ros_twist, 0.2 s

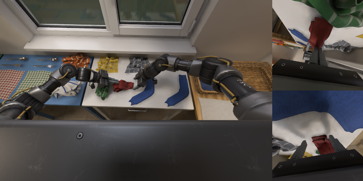R 512 10 830, 4 53 -85, -100 6 0, 76. L 492 134 889, 12 -81 -58, 99 15 0, 3. Base. Head 0 64. Camera 112 0 1538, 43 0 -90, 0 -100 0

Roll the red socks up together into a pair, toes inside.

right_twist: {linear: {x: 0.002, y: 0.087, z: -0.030}, angular: {x: 0.00, y: 0.00, z: 0.00}}
right_gripper: {position: 0.076}
left_twist: {linear: {x: 0.000, y: 0.000, z: 0.000}, angular: {x: 0.00, y: 0.00, z: 0.00}}
left_gripper: {position: 0.004}
cmd_vel: {linear: {x: 0.000, y: 0.000}, angular: {z: 0.00}}
head: {pan: 0.00, tilt: 0.00}
